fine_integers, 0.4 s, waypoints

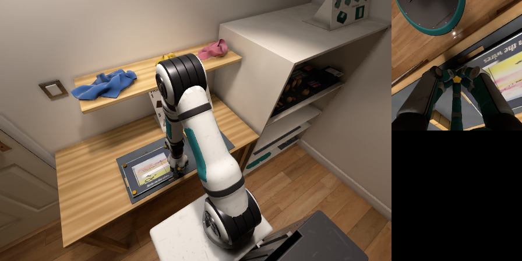R 435 -13 44, 0 0 -100, 100 4 0, 14, tips 0 -15 146, 15 -6 146, 9 13 147, -9 12 146, -14 -5 146. Base. Head -32 50. Camera 8 146 911, 54 -34 -77, -53 -85 0
43533,-1297,4364,-21726,-22667,60,1443,0,-1503,14614,1466,-559,14618,923,1265,14679,-887,1204,14622,-1397,-461,14568,0,0,0,-5592,8741

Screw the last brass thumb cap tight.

43605,-1244,4385,-29147,-11629,84,0,0,393,13368,-947,514,12819,-607,-1124,12775,609,-941,12798,1007,138,12967,1,-6,-1,-5565,8745
